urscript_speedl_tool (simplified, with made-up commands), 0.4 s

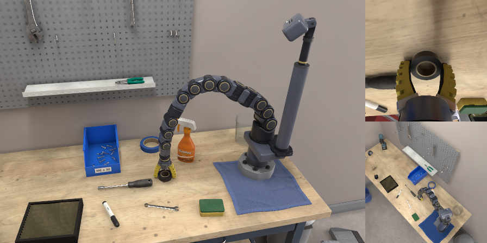R -51 952 1060, 1 100 -1, 100 -1 -3, 56. Camera 972, 2 53 85, 100 -3 0

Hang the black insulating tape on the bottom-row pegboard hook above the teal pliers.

speedl(in_tool([0.005, -0.012, -0.195, 0.02, 0.05, -0.03]), a=5)
rq_move(121)
